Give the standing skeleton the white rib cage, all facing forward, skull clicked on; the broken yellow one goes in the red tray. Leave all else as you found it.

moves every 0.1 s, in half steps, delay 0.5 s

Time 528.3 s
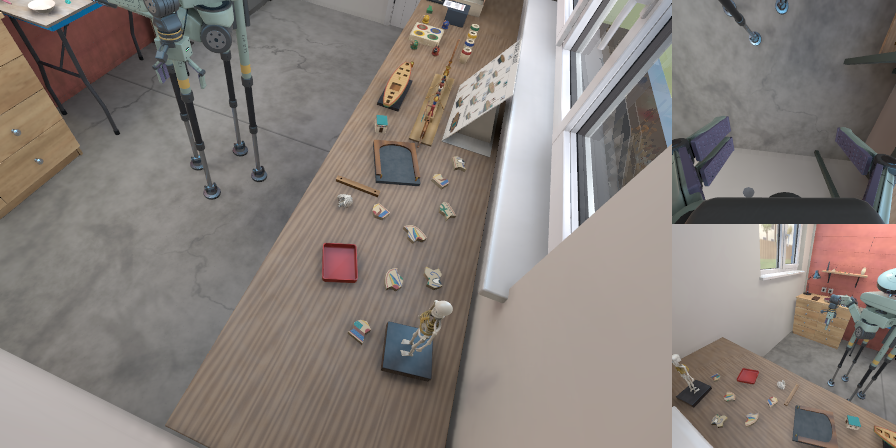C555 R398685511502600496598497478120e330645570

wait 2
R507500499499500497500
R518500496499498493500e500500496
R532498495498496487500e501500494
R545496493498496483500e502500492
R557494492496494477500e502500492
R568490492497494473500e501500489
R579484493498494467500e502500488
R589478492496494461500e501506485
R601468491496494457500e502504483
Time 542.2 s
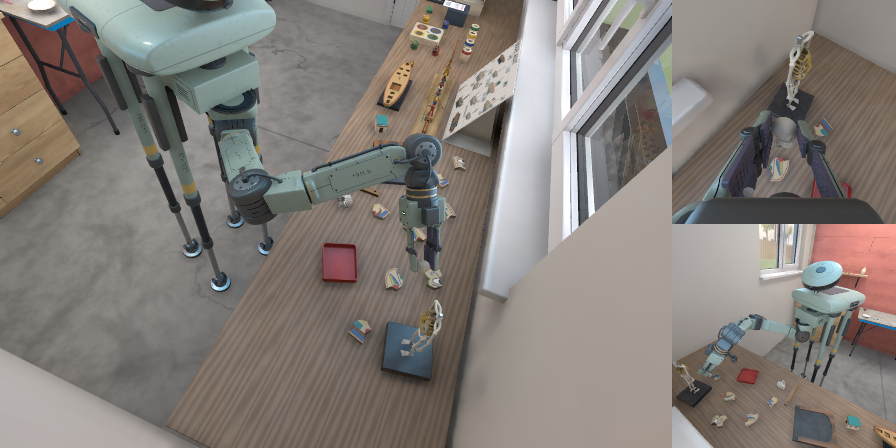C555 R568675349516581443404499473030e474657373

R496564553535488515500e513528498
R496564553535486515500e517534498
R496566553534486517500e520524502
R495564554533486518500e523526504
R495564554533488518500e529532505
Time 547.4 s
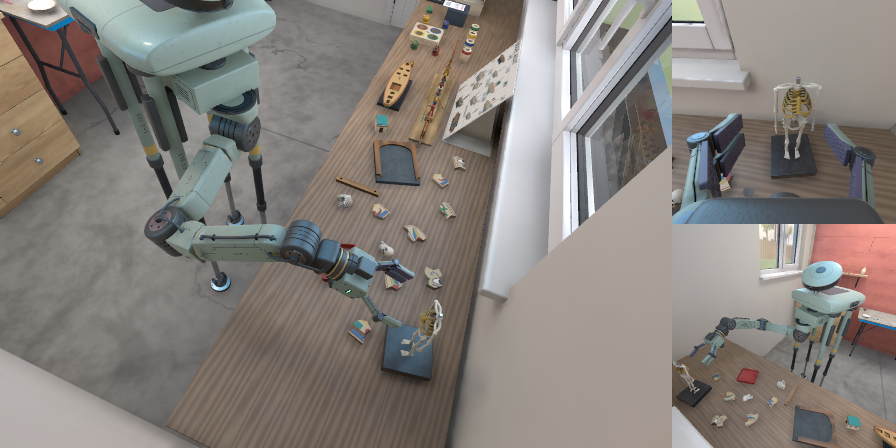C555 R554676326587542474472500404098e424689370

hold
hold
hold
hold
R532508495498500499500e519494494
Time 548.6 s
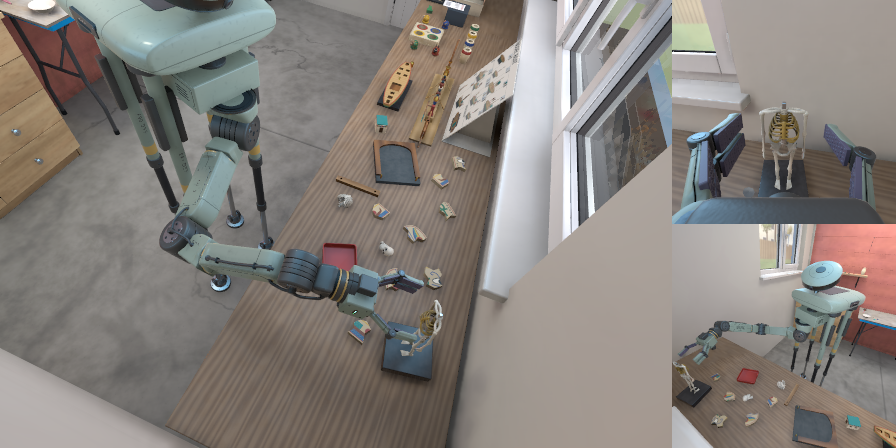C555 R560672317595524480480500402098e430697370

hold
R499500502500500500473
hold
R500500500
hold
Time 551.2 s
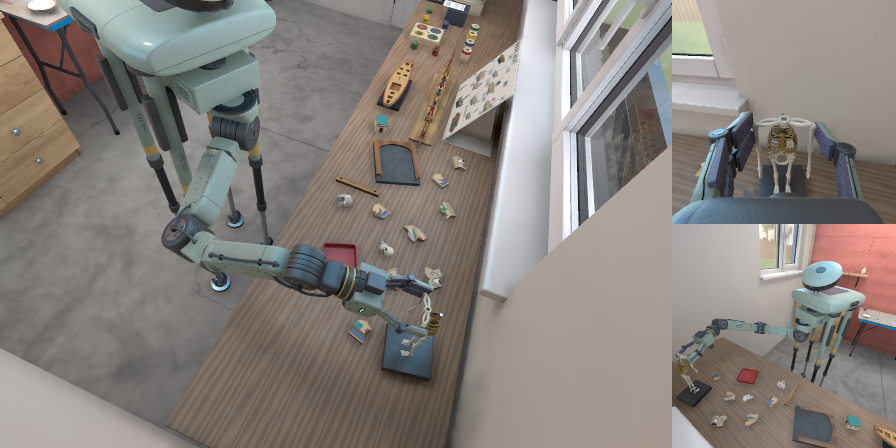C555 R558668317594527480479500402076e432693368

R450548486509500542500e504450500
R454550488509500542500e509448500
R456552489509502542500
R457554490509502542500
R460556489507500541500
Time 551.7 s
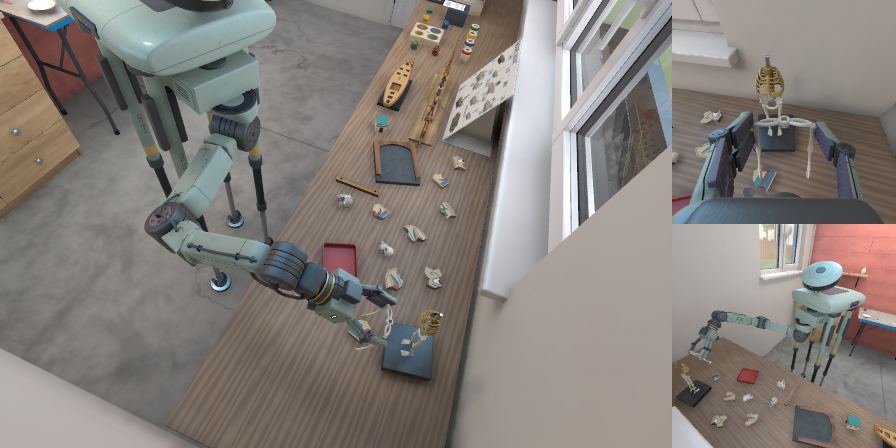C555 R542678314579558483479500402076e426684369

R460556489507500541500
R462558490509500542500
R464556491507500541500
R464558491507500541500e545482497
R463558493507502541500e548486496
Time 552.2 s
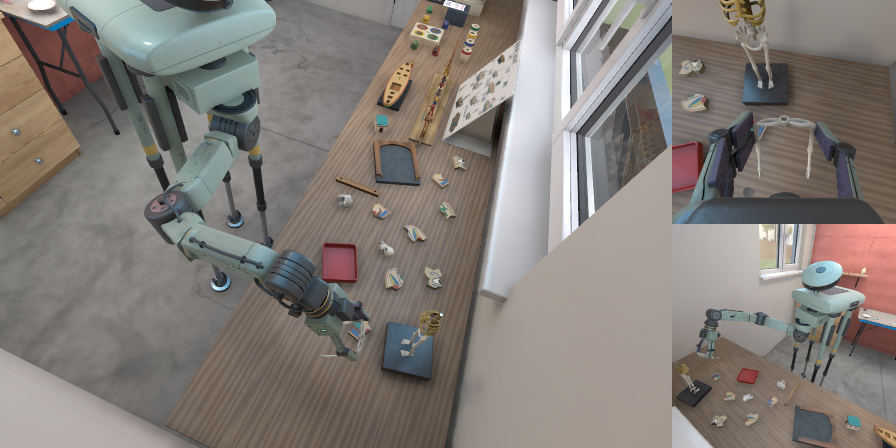C555 R530692311553584488479500402076e429673369

R464558491508502539500e552494497
R464558491508500539500
R465560492508500536500
R471562495507500533500
R481554497505500521500
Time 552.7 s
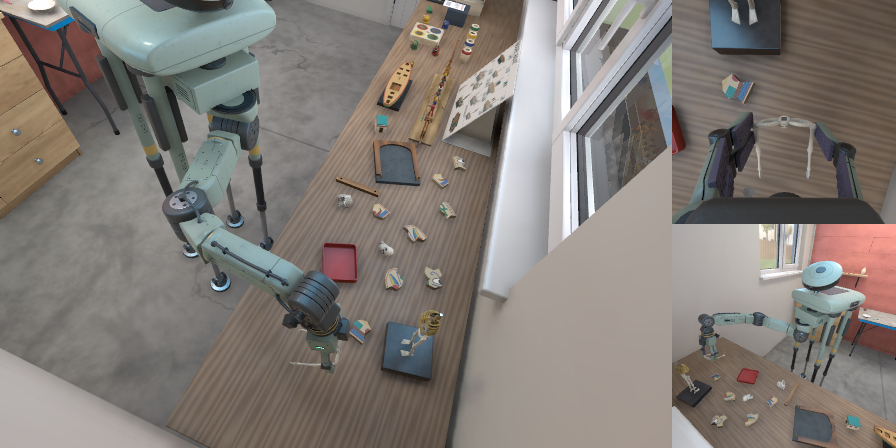C555 R520707308519598495479499402076e439668368

R494542499501500510500
R500526500
R500518500500500500522
hold
R500504500
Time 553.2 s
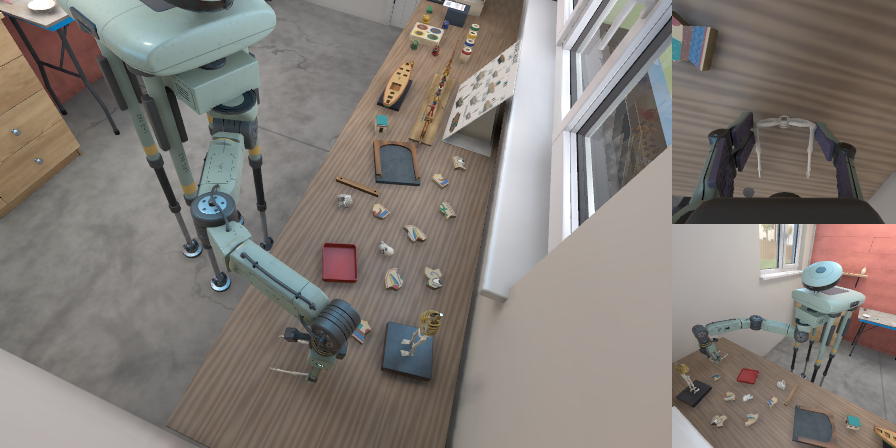C555 R512721306490600501479499402076e452670367

hold
hold
hold
hold
hold
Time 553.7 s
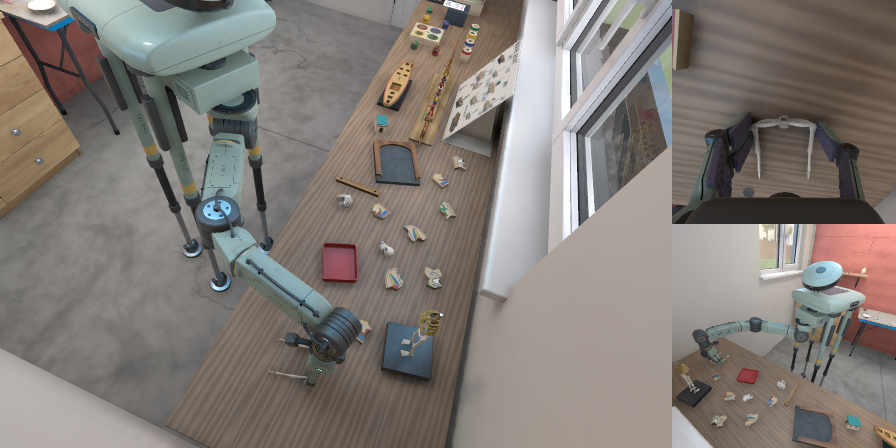C555 R511728306486599502479499402083e454673367

R513460501498500495500e504476502
R529420502497500489500e509458505
R547402510495500479500e502456505
R560414515493500471500e485466506
R567418516491500466500
R567416516492500464500
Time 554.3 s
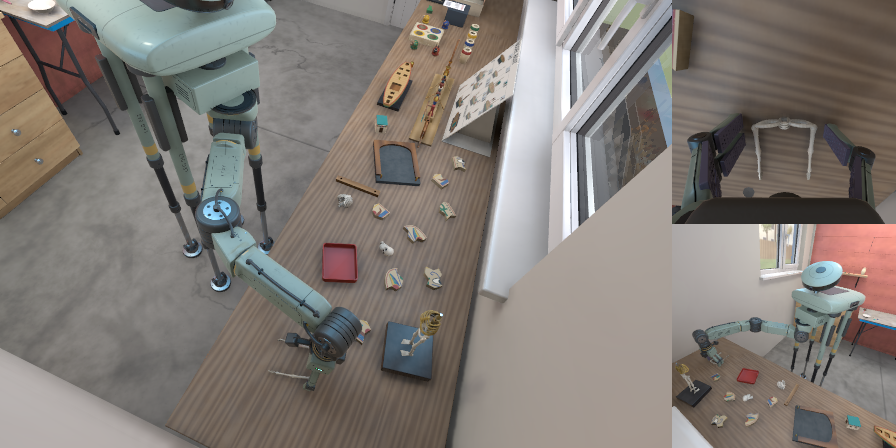C555 R511728306486599503479500402098e454673367

R567418516492500464500
R567420516494498465500
R568418517492498464500e492484502
R569418515492500464478e494486503
R568416517493500462500e495490502
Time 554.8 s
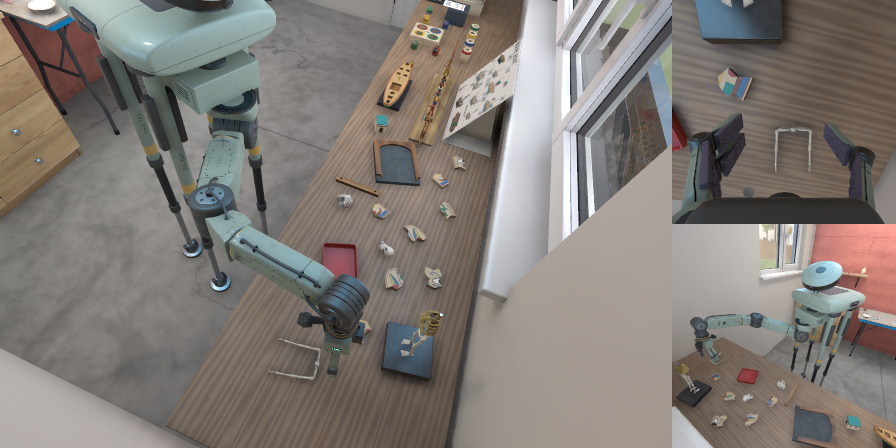C555 R525705309509600497479499402098e453664368

R568418517493500462500e497492501
R567420516492500464500
R565420515493500467500
R542448511496498477500
R520476504498498487500
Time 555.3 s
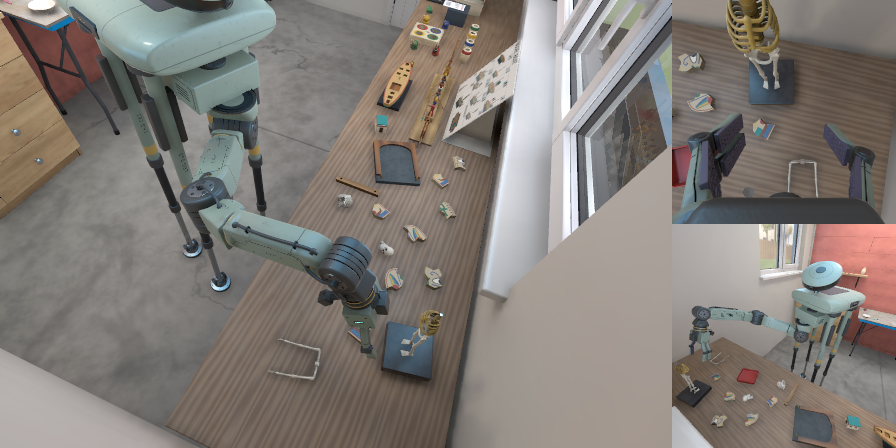C555 R543683314540591491479499402096e450660369

hold
hold
hold
hold
hold
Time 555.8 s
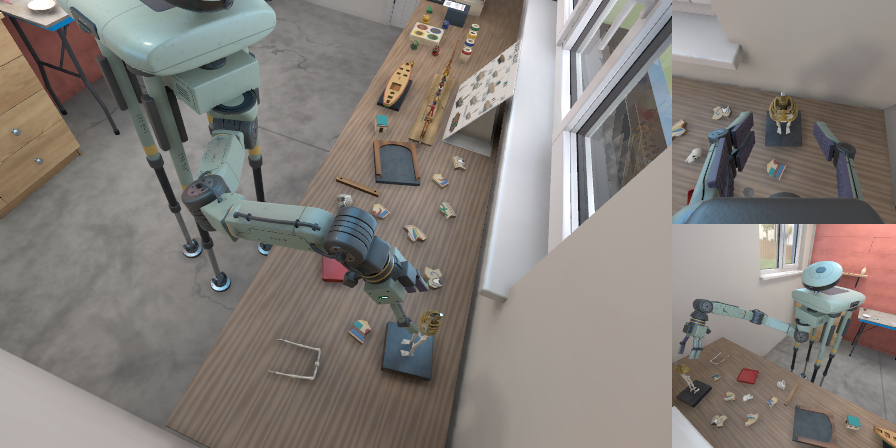C555 R557665318561578487480500402076e452658369

R520524497500502500500
R540548494
R548558492
R541548493e526516498
R529534493498500499500
R521524495
hold
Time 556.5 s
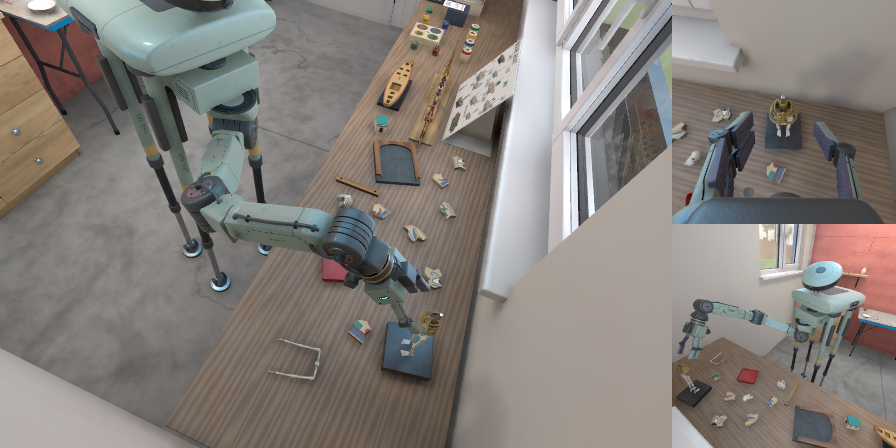C555 R559666317563576487479500402076e452660369

R503504499
hold
R500500500500500500472
hold
hold
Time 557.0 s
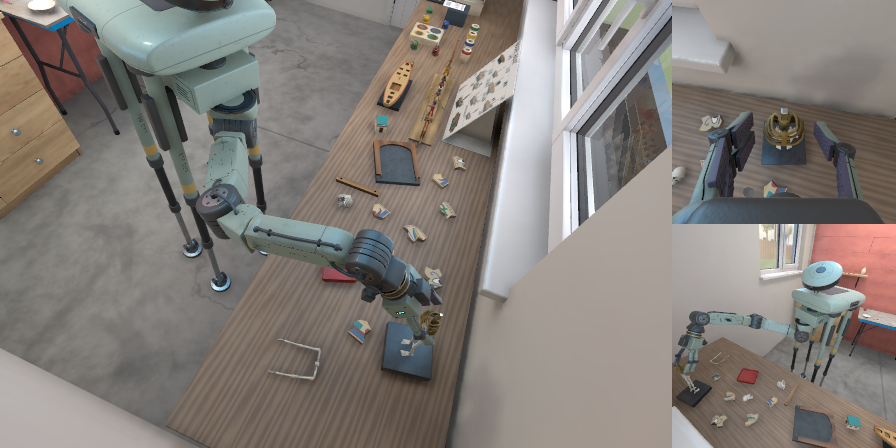C555 R568678316563576487479500402076e458664368

hold
hold
hold
hold
hold
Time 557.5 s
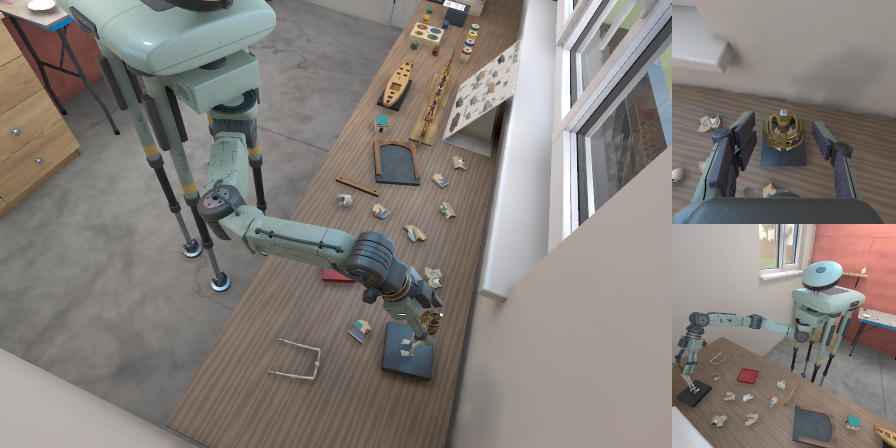C555 R569678315563576486479500402068e458665368

R500490500500500500495
R500470500
R502454501
R500450500
R500452500
R500452500
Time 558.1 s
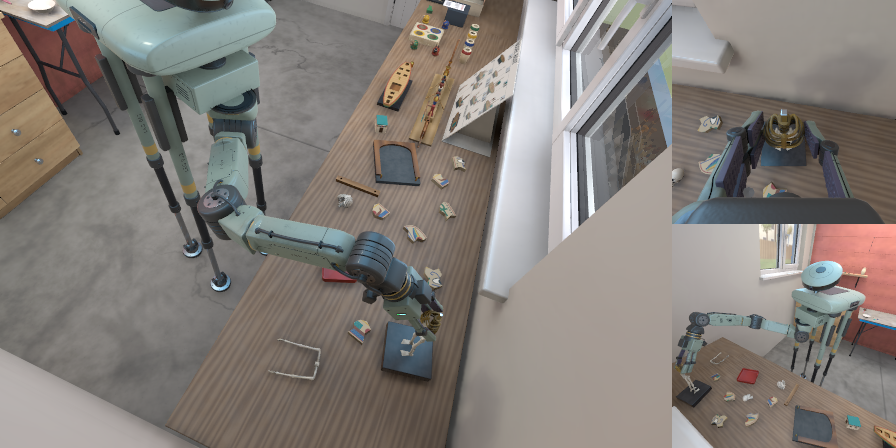C555 R569678315563576486479500402051e458665368

R500452500e518466512
R500452500e517466514
R500462500
R502480501
hold
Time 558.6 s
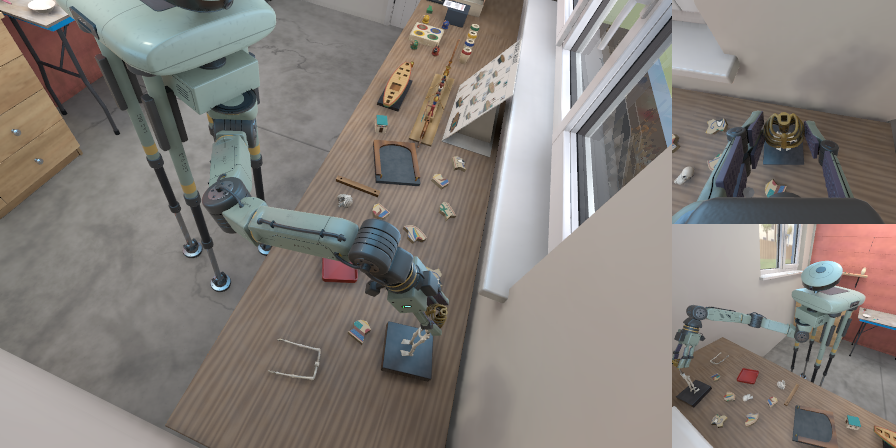C555 R568669315563576487479500402051e462659370

hold
hold
R468514528499488497500
R440526556498476495500
R424540568500470491500e379560475
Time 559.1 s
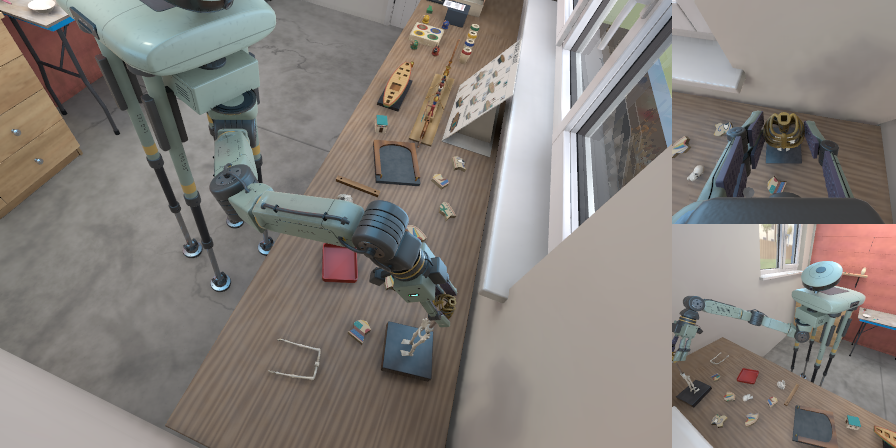C555 R569658316563576486479500402051e466653373

R431548567502468492500e399562485
R438562564503468495500e415572492
R437568561504466493500e424580497
R441572557504468493500
R441574557502468492500
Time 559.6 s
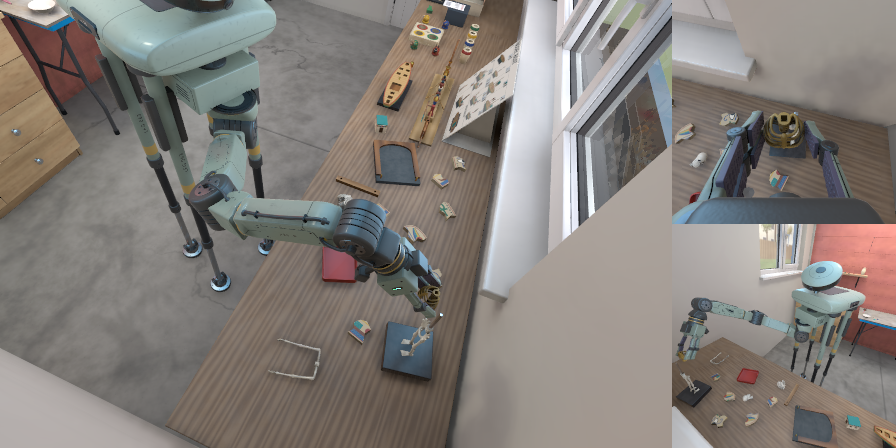C555 R561661323566574492489499401051e455658370

R444576556501468494500
R443578553503468495500e452580517
R446580552503468495500e456578522
R446578552504468493500e461576524
R445580554504468493500e463580530
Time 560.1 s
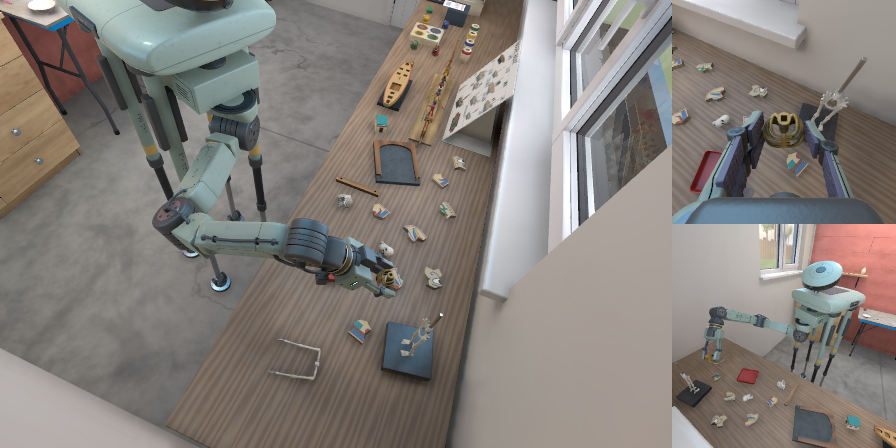C555 R546676337571570510514500401051e432677368

R445582554506468494500e469574531
R446578552505468496500e473568533
R448574549505470496500e477562533
R466550534502480496500
R484522516501490498500
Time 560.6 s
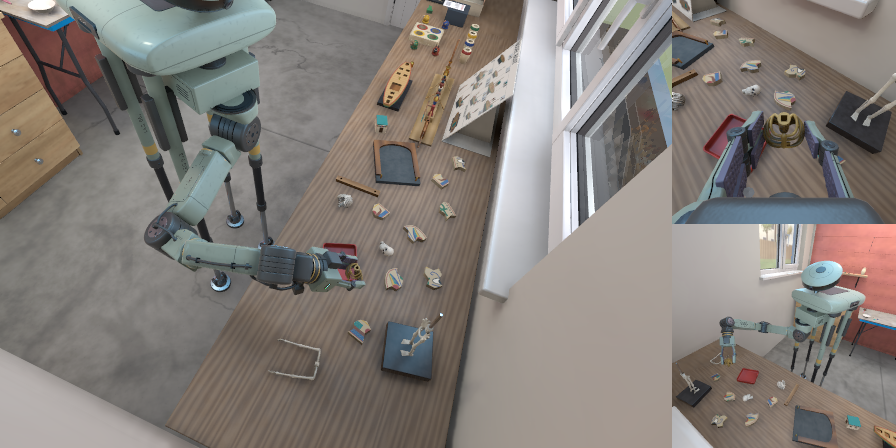C555 R530698352569564532543500410051e420698372

R495506504
hold
hold
R500500500
hold
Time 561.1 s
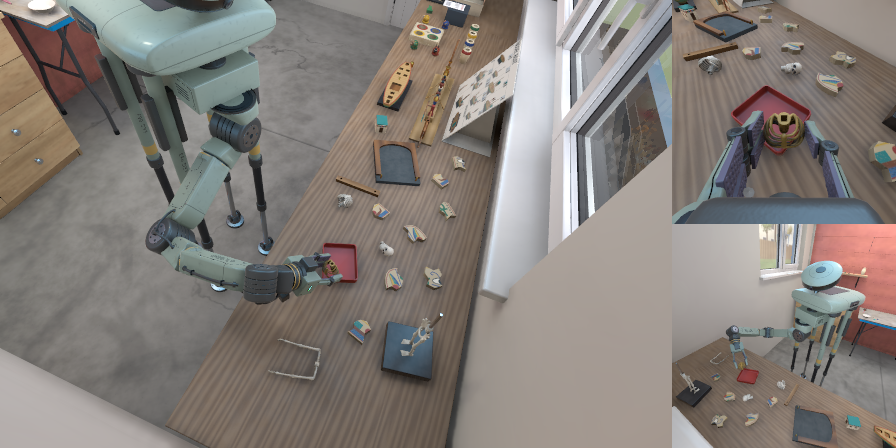C555 R519715363563560549561499421051e413715381

hold
R519504524500498500500
R540508547
R549512557500496500500e517514498
R544516549e514512499
R530526533503498499500e510518503
R517534519e504522509
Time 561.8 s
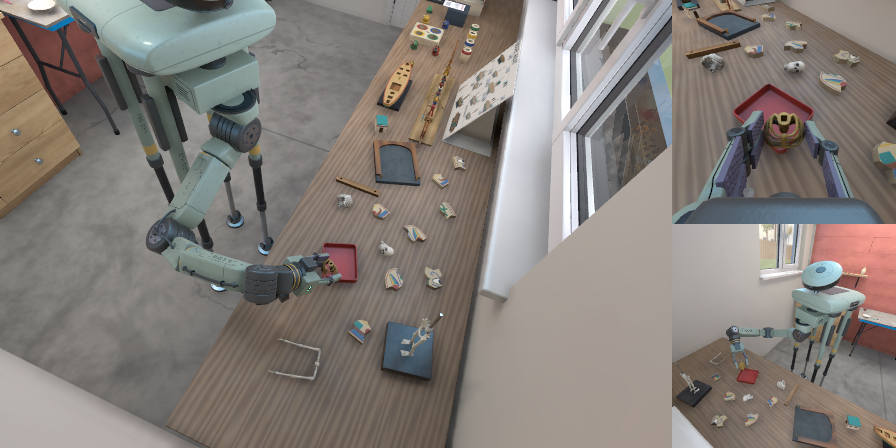C555 R519715364563560549562500422051e413716381

R507534508
R503524504498500499510
R500512500500500500508
R500504500
hold
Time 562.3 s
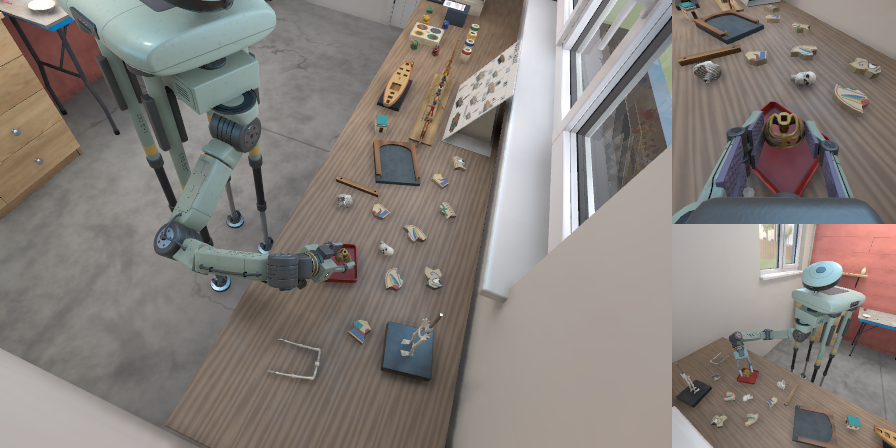C555 R529720375562560551564500423051e417719380

hold
hold
R494456503496500503500
R487414516494500506517e494442474
R478408547487500516500e484420471
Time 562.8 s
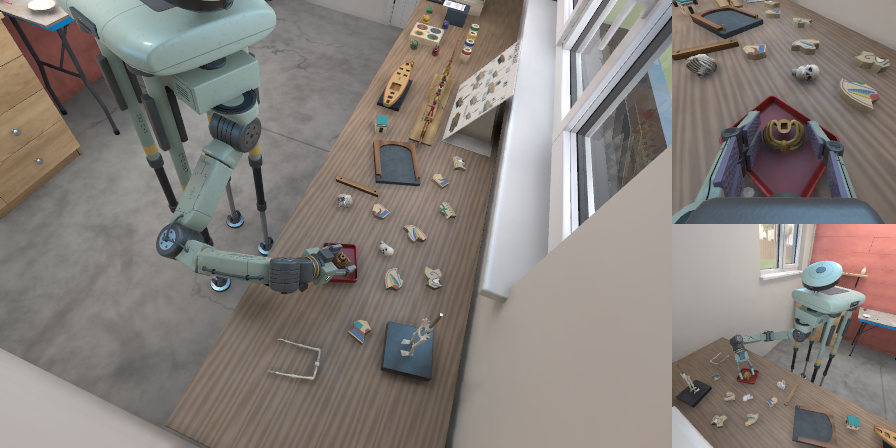C555 R530724376562559552564500423059e417722382

R475438578479500525500e484418475
R480460590476500530500e494412474
R489474586476500530500e511408472
R497486576476500530500e530404471
R504494571474500531500
R509502562475500532500
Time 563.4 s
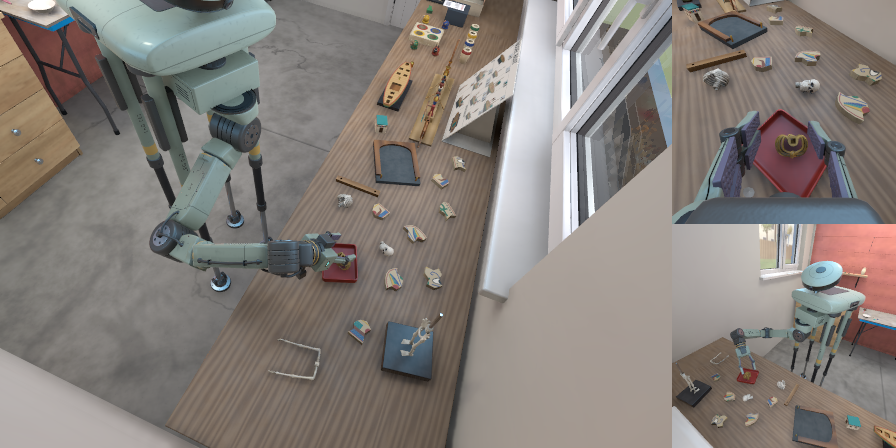C555 R528713378560563550564500423061e416713378

R513504560476500530500
R517508557475500532500
R520510554475500532500e602402492
R521512553475500532500
R519512552476500530500
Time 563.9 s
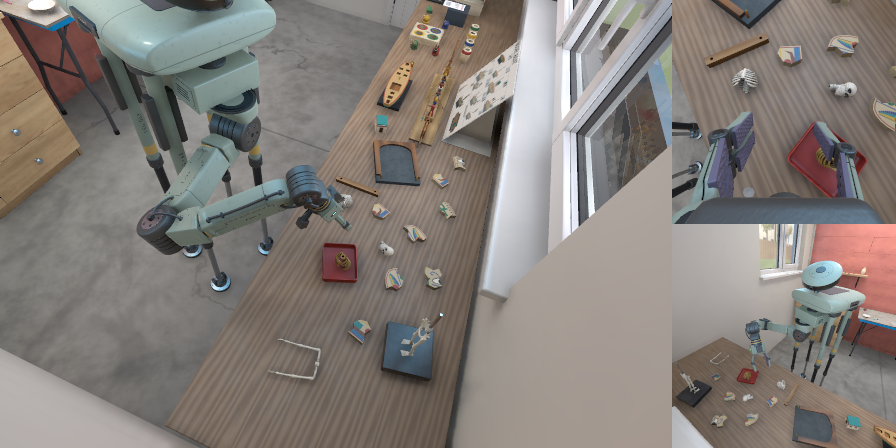C555 R524705402537588530563500423076e420688371

R519512552475500529500
R521512553474500531500
R522512551476500530500
R521512548476500530500e623454554
R519512545478500527500e609466555
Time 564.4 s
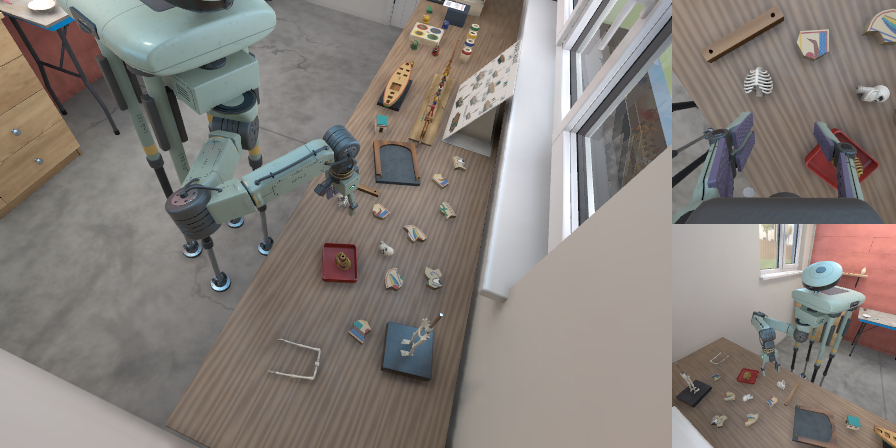C555 R528707415513599511563500422076e445663368

R517508539481500522500e590478552
R510506524490500515500
hold
R501502503499500502500
hold
